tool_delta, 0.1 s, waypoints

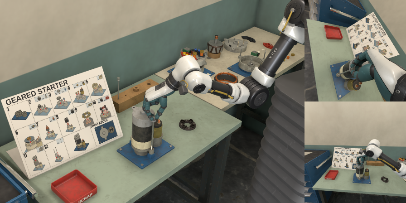R 53 903 1258, 0 100 0, -100 0 1, 2, tips 13 39 123, 24 57 125, 7 54 125, -9 40 58, -21 40 52. Base. Camera 1107, 3 56 83, 100 -5 0

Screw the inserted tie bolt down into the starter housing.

R501500498500499574498t505513495i498491496m499493497r500500499l500501499 B500500500
